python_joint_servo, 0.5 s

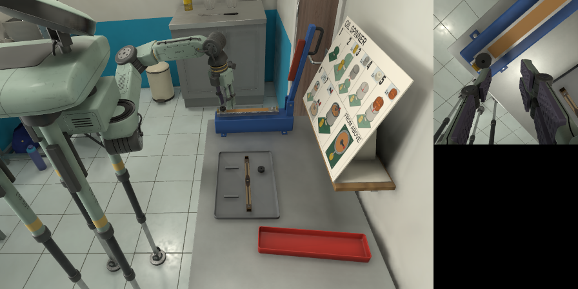R joints -97 107 70 114 -109 -95 111, 582 247 158, 11 5 -99, 72 -69 5, 39. Torso joints 609. Base. Camera 554 -779 778, -2 77 -63, 100 -4 -8
arm.servo_j([-1.691, 1.872, 1.225, 1.997, -1.908, -1.661, 1.946])
arm.gripper.move(0.039)
torso.move(0.609)
base.move(0.000, 0.000, 0.000)

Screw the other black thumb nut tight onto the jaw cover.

arm.servo_j([-1.602, 1.875, 1.202, 2.191, -1.760, -1.535, 1.373])
